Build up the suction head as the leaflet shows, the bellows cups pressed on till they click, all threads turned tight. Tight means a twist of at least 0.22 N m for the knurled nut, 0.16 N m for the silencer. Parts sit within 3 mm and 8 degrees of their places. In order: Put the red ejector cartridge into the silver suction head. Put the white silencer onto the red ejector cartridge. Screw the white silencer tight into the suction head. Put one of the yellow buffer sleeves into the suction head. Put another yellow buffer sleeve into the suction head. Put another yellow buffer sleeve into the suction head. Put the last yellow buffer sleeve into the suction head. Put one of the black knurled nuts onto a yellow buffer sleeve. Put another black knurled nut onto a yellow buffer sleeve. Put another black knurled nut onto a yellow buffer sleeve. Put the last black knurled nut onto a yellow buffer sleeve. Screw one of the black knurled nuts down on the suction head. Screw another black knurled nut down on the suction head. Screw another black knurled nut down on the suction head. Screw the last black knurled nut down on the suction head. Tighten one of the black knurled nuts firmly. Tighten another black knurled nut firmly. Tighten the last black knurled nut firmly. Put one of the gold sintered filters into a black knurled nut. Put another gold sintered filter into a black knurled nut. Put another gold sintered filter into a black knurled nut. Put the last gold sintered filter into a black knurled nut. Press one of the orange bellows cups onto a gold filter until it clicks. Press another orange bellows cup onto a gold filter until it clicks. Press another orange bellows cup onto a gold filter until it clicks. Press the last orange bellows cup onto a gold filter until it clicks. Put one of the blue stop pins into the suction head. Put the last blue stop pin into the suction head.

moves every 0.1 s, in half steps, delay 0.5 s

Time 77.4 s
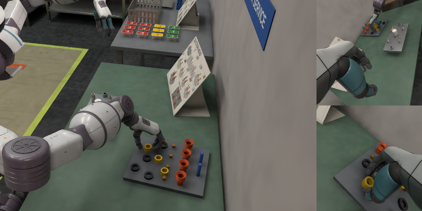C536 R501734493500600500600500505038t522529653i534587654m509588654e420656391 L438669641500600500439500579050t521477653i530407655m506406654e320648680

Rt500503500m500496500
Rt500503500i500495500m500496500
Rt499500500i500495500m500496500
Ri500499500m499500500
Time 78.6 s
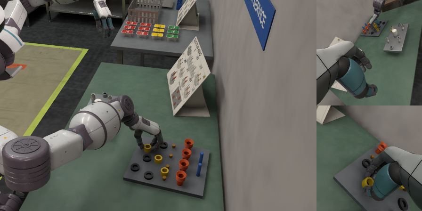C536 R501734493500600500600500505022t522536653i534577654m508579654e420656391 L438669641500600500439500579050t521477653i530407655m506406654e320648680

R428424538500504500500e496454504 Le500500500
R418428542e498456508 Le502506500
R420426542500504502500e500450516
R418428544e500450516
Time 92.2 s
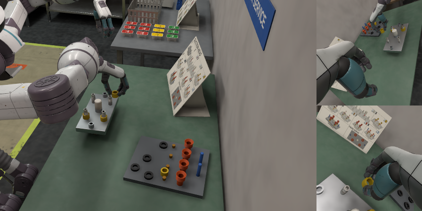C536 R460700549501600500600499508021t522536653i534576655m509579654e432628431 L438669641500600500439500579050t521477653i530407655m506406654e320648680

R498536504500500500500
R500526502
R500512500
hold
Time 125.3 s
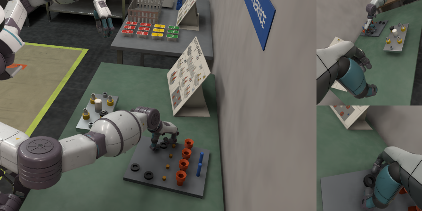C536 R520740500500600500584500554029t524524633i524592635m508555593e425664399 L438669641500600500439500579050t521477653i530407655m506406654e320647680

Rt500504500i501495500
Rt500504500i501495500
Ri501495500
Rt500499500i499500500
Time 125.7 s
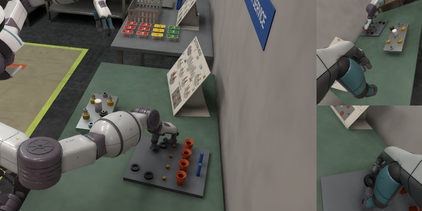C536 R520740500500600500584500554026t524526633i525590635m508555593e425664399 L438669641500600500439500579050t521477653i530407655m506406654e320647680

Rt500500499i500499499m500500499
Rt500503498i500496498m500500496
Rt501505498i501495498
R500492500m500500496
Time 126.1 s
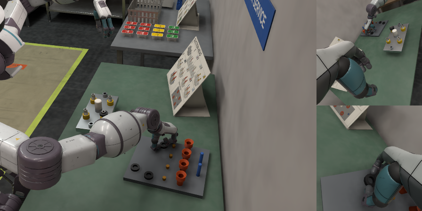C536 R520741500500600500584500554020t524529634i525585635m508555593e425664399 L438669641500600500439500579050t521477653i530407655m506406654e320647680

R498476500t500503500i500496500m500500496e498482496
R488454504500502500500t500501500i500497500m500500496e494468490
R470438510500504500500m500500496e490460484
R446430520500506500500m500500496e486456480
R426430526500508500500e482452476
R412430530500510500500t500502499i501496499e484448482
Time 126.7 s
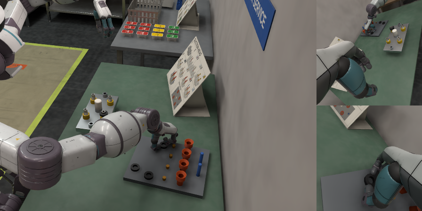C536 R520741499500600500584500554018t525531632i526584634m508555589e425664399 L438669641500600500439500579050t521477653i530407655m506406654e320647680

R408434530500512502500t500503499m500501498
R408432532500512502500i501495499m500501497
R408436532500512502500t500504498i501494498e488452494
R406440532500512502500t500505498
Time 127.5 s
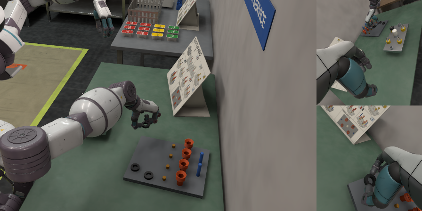C536 R494714508501600501590499544019t525531633i526584635m509556580e419645392 L438669641500600500439500579050t521477653i530407655m506406654e320648680

R390490538498512502500e512472532
R390498538498512502500e516474536
R388506540498510502500e522480546
R394508538500510502500e522478550
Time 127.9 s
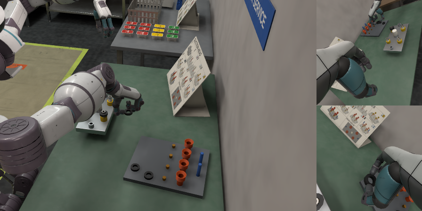C536 R476705513501600500593499537018t525531633i526584635m509556579e418639392 L438669641500600500439500579050t521477653i530407655m506406654e320648680

R402508534500510502500
R420512528498508502500
R442518520498506502500
R464526514
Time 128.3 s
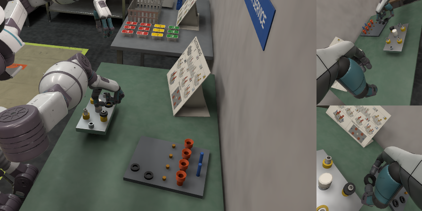C536 R454702520501600500595499530018t525531633i526584635m509556578e419633397 L438669641500600500439500579050t521477653i530407655m506406654e320648680

R480534508e512510522
R492538502t499502499i500496498
R496536500t499500500i500497499m500500501
R498526500m500500502
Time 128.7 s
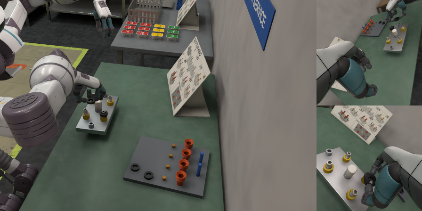C536 R433704527501600500597499523018t525531633i526584635m509556578e425630408 L438669641500600500439500579050t521477653i530407655m506406654e320648680

R500514500m500499503
hold
hold
hold
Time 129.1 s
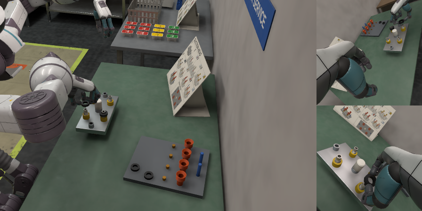C536 R430709529500600500598500522018t525531633i526584635m509556578e427632411 L438669641500600500439500579050t521477653i530407655m506406654e320648680

R498504500
R498510498
R498516498
R500518500
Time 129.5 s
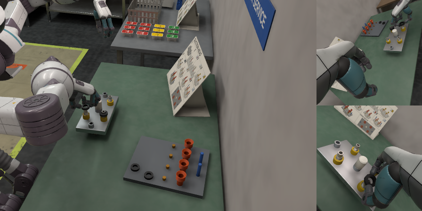C536 R429713529500600500598500522019t524531634i525584635m509555581e427634412 L438669641500600500439500579050t521477653i530407655m506406654e320648680

R500522500
R500522500
R500520500e504510502
R500514500e502504506
R500508500
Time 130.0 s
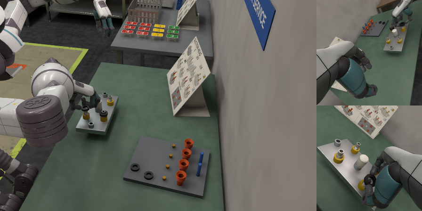C536 R429715528500600500598500522019t524530634i525584635m509555581e428636412 L438669641500600500439500579050t521477653i530407655m506406654e320648680

hold
Rt500502499m500500501
Ri501496499m500501500
Rt501503499i501495499m500501499
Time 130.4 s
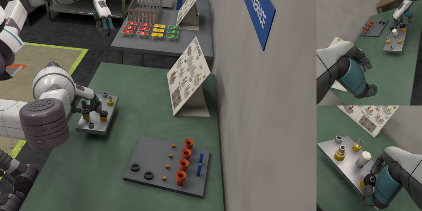C536 R429719529500600500598500522019t524530634i525584635m509555581e429638412 L438669641500600500439500579050t521477653i530407655m506406654e320648680

R500504500500516500500t501504499i501494498m500501498
R500504500500542500500m500500498e520502550
R500504500500562500500t500504499m500500498
R498504500500570500500e528508582
R498502500498570500500e522482586
R498504500498570500500e514458590
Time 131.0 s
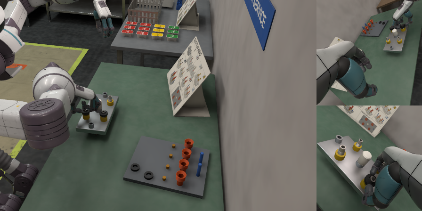C536 R429719528500600500598500522018t524531633i526584635m509556581e429639413 L438669641500600500439500579050t521477653i530407655m506406654e320648680

R498502500498556498500e506452574
R498502500498530498500
R500502500498510500500
hold
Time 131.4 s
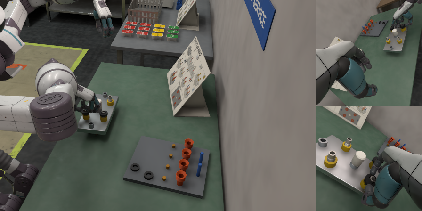C536 R429720528500600501599500486018t524531633i526584635m509556579e433640423 L438669641500600500439500579050t521477653i530407655m506406654e320648680

hold
Rt500503499i500495498
R500500498t500501500i500498500
Rt500499500i501500500
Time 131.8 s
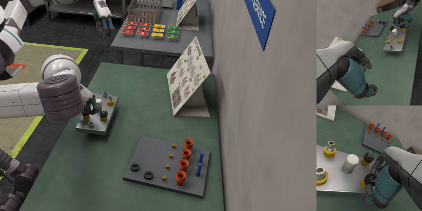C536 R429720529501600501587500451018t524532633i526584635m509556579e435633436 L438669641500600500439500579050t521477653i530407655m506406654e320648680

Ri500501500
Rt500499500
R500500500t500499500i500501500
R500486500t500496500i500503500e496484498
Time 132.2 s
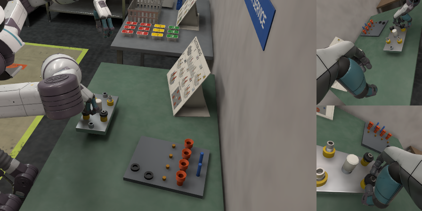C536 R429720528500600500587500451018t524532633i526584635m509556579e435633437 L438669641500600500439500579050t521477653i530407655m506406654e320648680

R500470498t500493501i499507500m500499504e486450498
R508450492t500494500m500500507e472418492
R518444480500496500500t500497500i499504500m500500507e470432466
R540466458500488500500m500500508e472470428
R560500434500480502500m500500506e474506394
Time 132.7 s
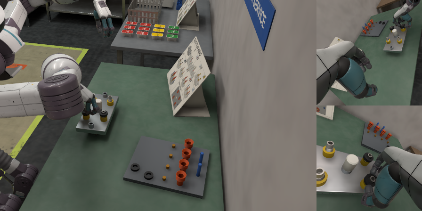C536 R429719528500600500587500451021t524530633i526586635m509556579e435633437 L438669641500600500439500579050t521477653i530407655m506406654e320648680

R576522418500476502500m500499506e468518380
R580524416500476500500e464528376
R576524418500476498500e462546376
R576524420500476498500
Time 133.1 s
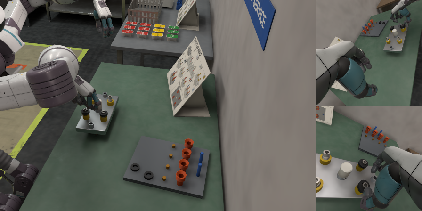C536 R433710525501600500589499454030t524524633i525592635m509555587e429620430 L437669641500600500439500579050t521477653i530407655m506406654e320648680

R576524418502476498500
R578526418502476500500e448532404
R578528416502476500500e446530412
R578526418500476498500e448530420
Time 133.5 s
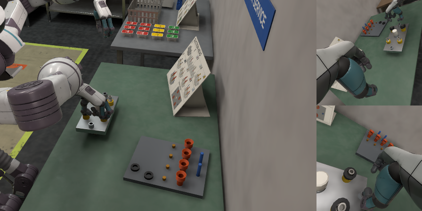C536 R446714510499600499594500467029t524524633i525592635m509554592e424623413 L438669641500600500439500579050t521477653i530407655m506406654e320648680

R576526418500478498500e450530428
R578524418502478498500e452526438
R578526418502476498500e454526444
R574528420502476498500e460530452
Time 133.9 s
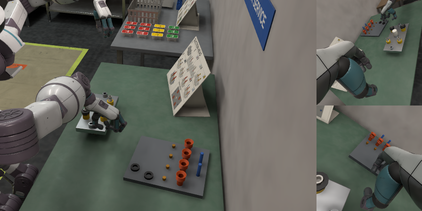C536 R461718494499600500599501484029t524524633i525592635m509554593e415632391 L438668641500600500439500579050t521477653i530407655m506406654e320648680

R562530434500480498500e472524466
R548532450500486498500
R528536472500492500500
R514532488
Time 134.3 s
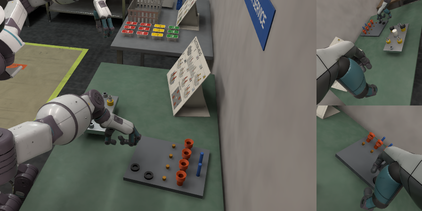C536 R479724476500600500600500502029t524524633i525592635m509554593e404638375 L438669641500600500439500579050t521477653i530407655m506406654e320648680

R504522498
hold
hold
hold
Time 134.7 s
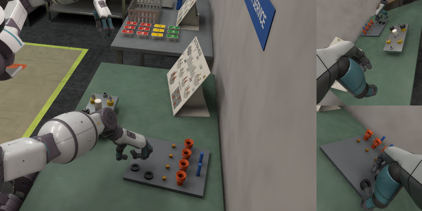C536 R489731465500600499599500513029t524524633i525592635m509554593e400642370 L438669641500600500439500579050t521477653i530407655m506406654e320648680

R500510498502500500500
R500520496502498500500
R500528496
R500530498e506512504
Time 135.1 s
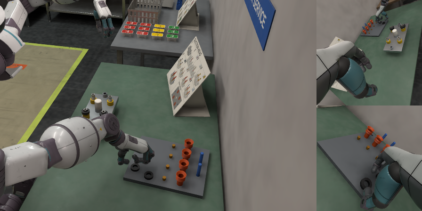C536 R489733465500600500599500513029t524524633i525592635m509554593e400644370 L438669641500600500439500579050t521477653i530407655m506406654e320648680

R500526500
R500520500
R500512500
hold
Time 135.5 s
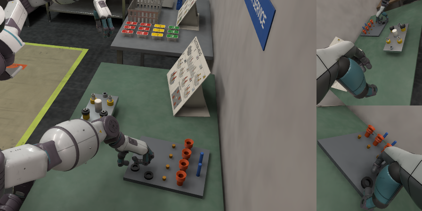C536 R489737465500600500599500514029t524524633i525592635m509554593e400646369 L438669641500600500439500579050t521477653i530407655m506406654e320648680

hold
Rt500503500i500497501
Rt500505500i501495501
hold
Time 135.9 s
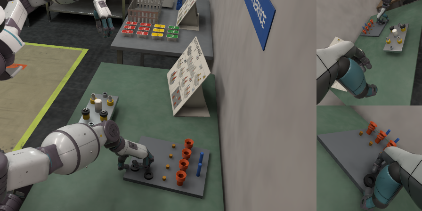C536 R489741465500600500599500514029t524524633i525592635m509554593e401648370 L438669641500600500439500579050t521477653i530407655m506406654e320648680

Rt500504500i501495500
Rt500503500i500495500
Ri500495500
Rt500503500i500495501
Rt500499499i500499500
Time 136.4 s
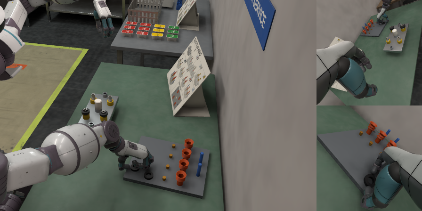C536 R489741465500600501599500514023t524528633i525588635m509554593e401648370 L438669641500600500439500579050t521477653i530407655m506406654e320648680

Rt500502499i500498499m500500497
Rt500504498i501496498m500499496
R500494500
R498476500t500506499i501494499m500500496
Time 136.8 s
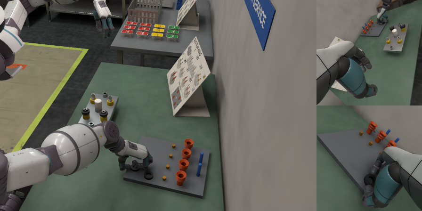C536 R489741465500600501599500514019t524530634i525584635m509554593e401648370 L438669641500600500439500579050t521477653i530407655m506406654e320648680

R496456510500502500500m500500496
R490438526500506500500i501493498m500500496e502464508
R482428548500512500500t500506498m500500496e516458524
R476422568500516500500e528450540
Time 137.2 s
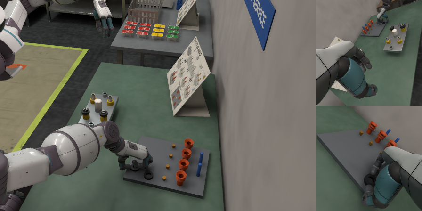C536 R489741465500600501599500514018t524531633i526584634m509554590e401648370 L438669641500600500439500579050t521477653i530407655m506406654e320648680

R470424580498520500500m500500496e536448550
R468424584498520500500e540450558
R468424584498520500500m500501497e540448564
R468424584500520500500e538442570
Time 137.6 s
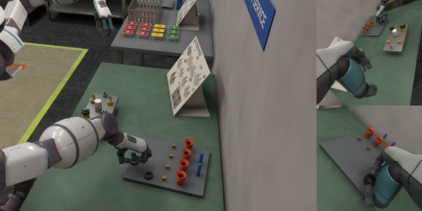C536 R487729469500600501600500510017t524531633i526583635m509554584e401642371 L438668641500600500439500579050t521477653i530407655m506406654e320648680

R468428586500522500500e538440576
R468430590500522502500m500501499
R464442594498522502500
R464452600498522500500e542454604
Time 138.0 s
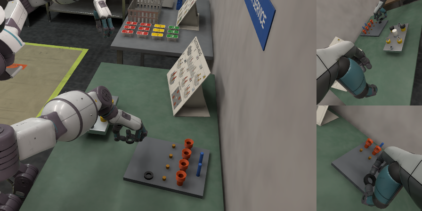C536 R482716483501600501600499498016t525532633i526583635m509554581e407635379 L438669641500600500439500579050t521477653i530407655m506406654e320648680

R462468604500522500500e542460614
R460480608500522500500e542470620
R458494610500522500500e540478626
R460510608498520502500e538490628
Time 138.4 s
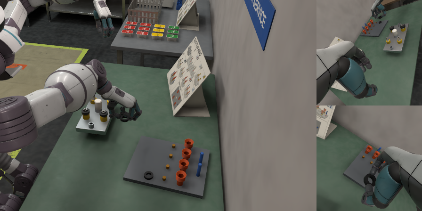C536 R475702500500600501598500483017t525532633i526583635m509555579e414624393 L438669641500600500439500579050t521477653i530407655m506406654e320648680

R460520608498520502500e534500628
R462526606500520500500e530510628
R464528598500518500500e522512620
R468526586500516500500e518520604
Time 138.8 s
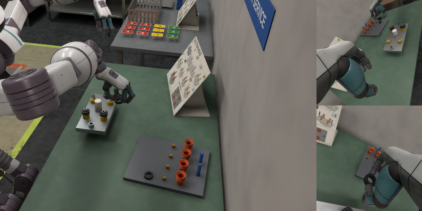C536 R467696521501600501595500467017t525532633i526583635m509556579e422616415 L438669641500600500439500579050t521477653i530407655m506406654e320648680

R474524566500512500500e522546576
R482524546500508500500e526568550
R490530526500506500500e526576524
R496536514e520566512
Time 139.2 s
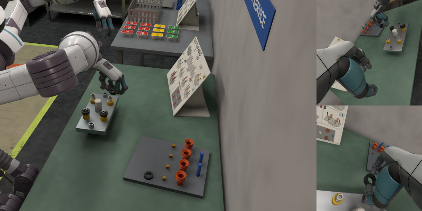C536 R458700545500600500588500453017t525532633i526583635m509556579e430616447 L438669641500600500439500579050t521477653i530407655m506406654e320648680

R498538506
R498536502
R498526500
R500514500
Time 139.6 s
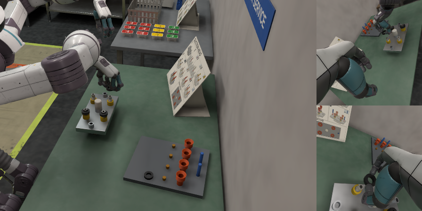C536 R454704555500600500585500447017t525532633i526583635m509556579e434624457 L438669641500600500439500579050t521477653i530407655m506406654e320648680

hold
hold
hold
R500504498e502510498
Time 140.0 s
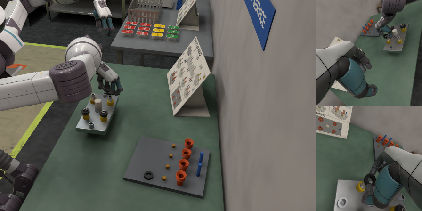C536 R454712557500600500584500446017t525532633i526583635m509556579e437634459 L438669641500600500439500579050t521477653i530407655m506406654e320648680

R500510498e506524492
R500518498e508536494
R500520498e508538494
R498524500e506532500
R500520500
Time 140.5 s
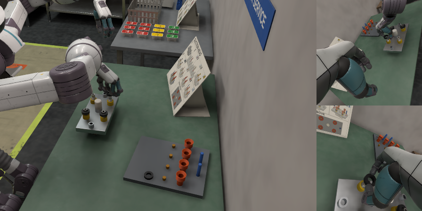C536 R454713557500600500584500446017t525532633i526583635m509556579e437635460 L438669641500600500439500579050t521477653i530407655m506406654e320648680

R500520500
R500518500
hold
Ri501493497
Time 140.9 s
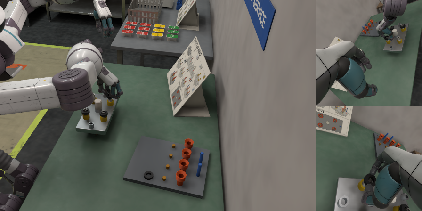C536 R454716556500600500584500446017t525532633i526583635m509556579e438641459 L438669641500600500439500579050t521477653i530407655m506406654e320648680

Rt500505499
hold
hold
R500504500500528500500
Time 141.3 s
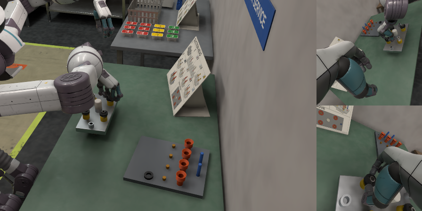C536 R454720556500600500584500446017t525532633i526583635m509556579e439644459 L438669641500600500439500579050t521477653i530407655m506406654e320648680

R500504500502554500500
R500504500500570500500e502532548
R498504500500570500500e498510550
R498504500500570500500e492482554 Le500500500
R500504502500566500500e492470548
R500502502498544500500
R500502500
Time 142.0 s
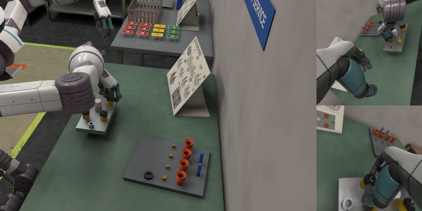C536 R454720556500600501574500433017t525532633i526583635m509556579e439647463 L438668641500600500439500579050t521477653i530407655m506406654e320648680

R500504500500504502500
hold
hold
R500502500t500503499i501496499
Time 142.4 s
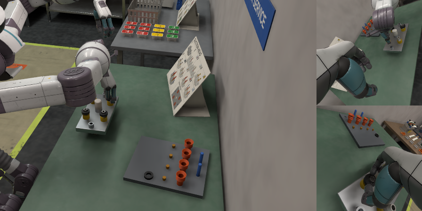C536 R453720557501600501535500406018t525531633i526583634m509556579e438645472 L438668641500600500439500579050t521477653i530407655m506406654e320648680

Rt499500500i500499500
Rt500499500i500501500
hold
R500500498t500498500i500501500
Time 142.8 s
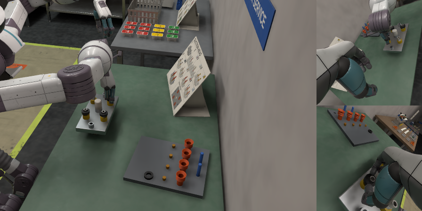C536 R453720557500600500526500404017t525532633i526583635m509556579e438645474 L438669641500600500439500579050t521477653i530407655m506406654e320648680

R500498498i500501500
R500486500t500494501i499506500m500500501e496478502
R502470498t500492501i499507500m500499506e494464500
R506448490500498500500t500494499m500500507e492450490
R510442476500494500500t500499499m500500507e494454474
R520462458500482500500m500500507e496460450
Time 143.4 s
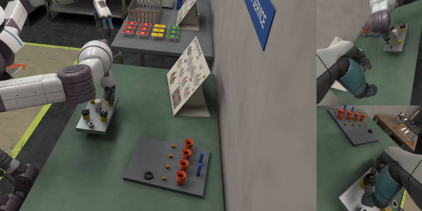C536 R453720556500600500526500404020t525530633i526585635m509556579e438645474 L438669641500600500439500579050t521477653i530407655m506406654e320648680

R528492440500470500500m500499506e500476430
R538512424500462500500m500499505e500484410
R542516416500460500500m500500503e492466404
R544516412500460500500e484452404
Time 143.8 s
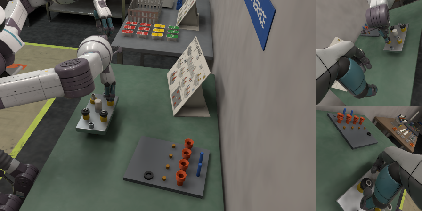C536 R454713555500600500527500404031t524522634i525591635m509555585e437639473 L438669641500600500439500579050t521477653i530407655m506406654e320648680

R542514412500462500500e480458398
R540514412500462500500e482484394
R542516412500460500500e480498390
R544516412500460500500e476502388
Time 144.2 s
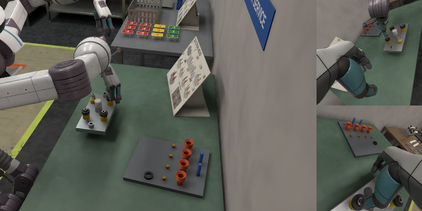C536 R460711543500600500547500412029t524524633i525592635m509554592e436633460 L438669641500600500439500579050t521477653i530407655m506406654e320648680

R544518410500460500500e472510388
R544516412502462500500e468524380
R542518410502462500500
R542518410502462498500
